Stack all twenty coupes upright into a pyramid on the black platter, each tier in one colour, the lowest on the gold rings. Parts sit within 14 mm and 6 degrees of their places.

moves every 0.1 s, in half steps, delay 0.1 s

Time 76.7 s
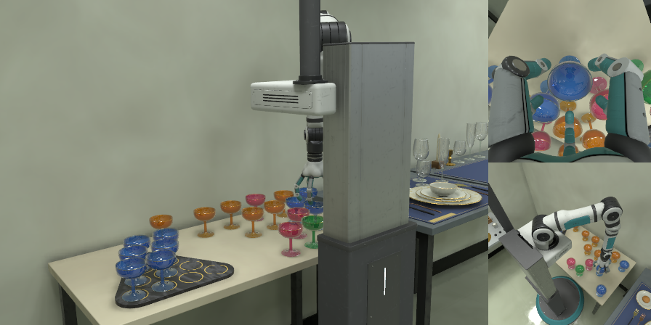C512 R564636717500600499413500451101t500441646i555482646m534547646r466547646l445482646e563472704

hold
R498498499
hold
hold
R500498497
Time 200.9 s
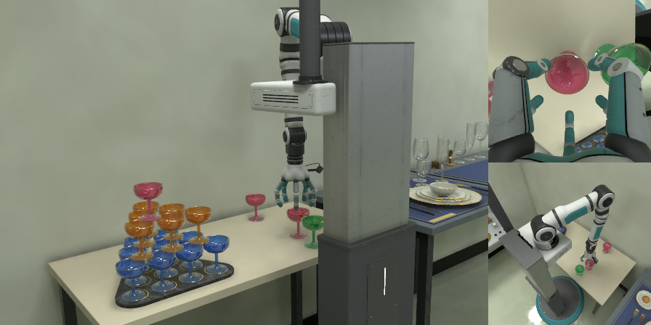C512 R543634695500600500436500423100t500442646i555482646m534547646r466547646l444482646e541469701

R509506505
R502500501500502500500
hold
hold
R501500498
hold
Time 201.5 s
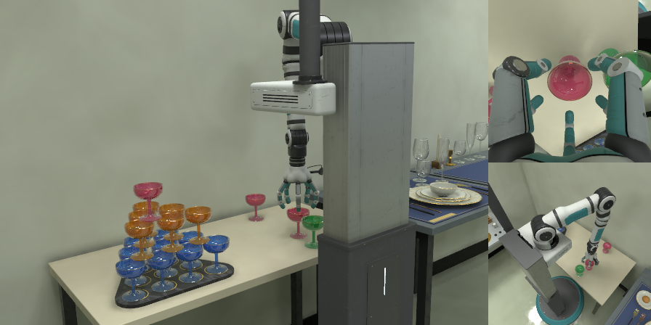C512 R544635696500600500435500424100t500442646i555482646m534547646r466547646l444482646e543471702

R501512498t500502500i497501500m498498500r502498500l503501500
R501534498t500506500i492503500m495493500r505493500l508503500
R500546497t500503500i497501500m498498500r502498500l503501500
R500544497t500503500i496502500m497496500r503496500l504501500
R501530498t500499500i502500500m501501500r499501500l499500500
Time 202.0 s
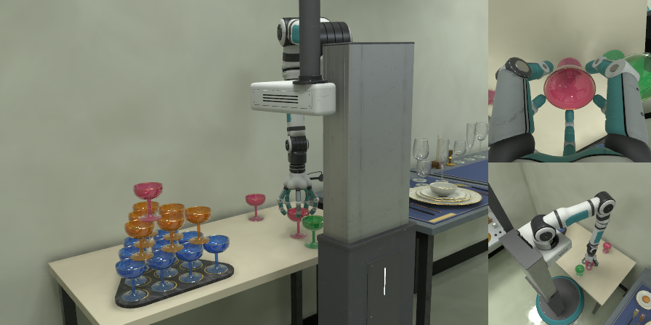C512 R544643696500600500435500424091t500446646i550483646m531543646r469543646l449483646e543477703

hold
R501500498
hold
Rt500504500i496501500m498497500r502497500l503501500
Rt500505500i495501500m497496500r503496500l505501500
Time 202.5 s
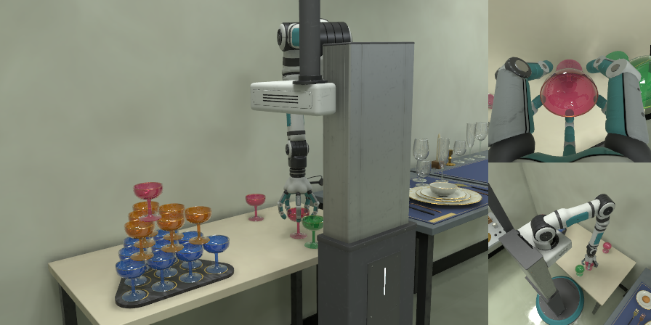C512 R544645695500600500435500424092t500445646i552484646m532543646r468544646l449483646e543481704

hold
Rt500505500i495501500m497496500r503496500l505501500
Rt500501500i499500500m500499500r501499500l501500500
Rt500506499i491503499m495493499r505493499l508503499
Rt500512497i483506496m490486496r510486496l516506496
Rt500516496i478507494m487482494r514481494l522507494
R501492498r513482494
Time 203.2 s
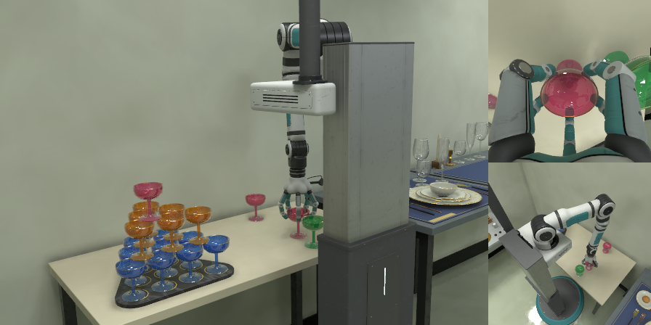C512 R544645695500600500435500424078t500452646i545486646m527537646r472538646l455485646e543481704

R501482498
R501466498i479506494l520507494
R498452496
R487438491r512483494
R470428482
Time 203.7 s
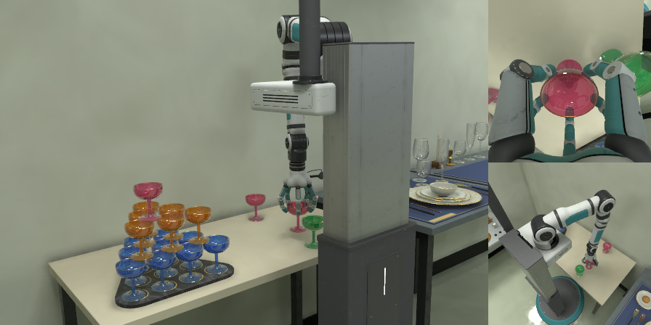C512 R544638695500600500435500424078t500452646i545486646m527537646r473538646l456485646e543475703

R453424472500502500500
R439424463500504500500
R430428458500504500500
R423436454500506500500
R420444452499508502500
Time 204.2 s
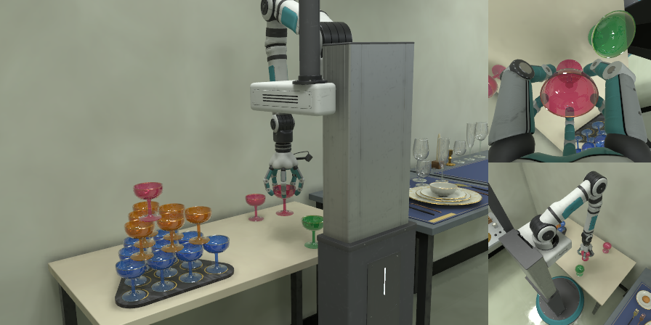C512 R529618687500600500433501426078t500452646i545486646m527537646r473538646l456485646e529456693

R416452451499508502500
R416456451500508500500
R416456451500508500500
R416454451499510502500
R416454451499512502500
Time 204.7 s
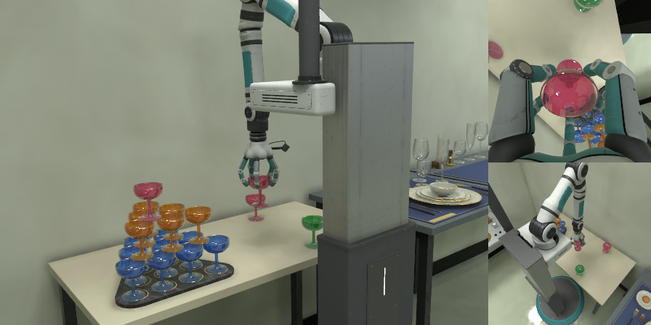C512 R504605672501600500427501432078t500452646i545486646m527537646r473538646l456485646e507441668

R414454452499512502500
R413452454500510500500
R413452454500510500500
R413454454502512501500
R414458449499514502500i479505494m488484495r511482494
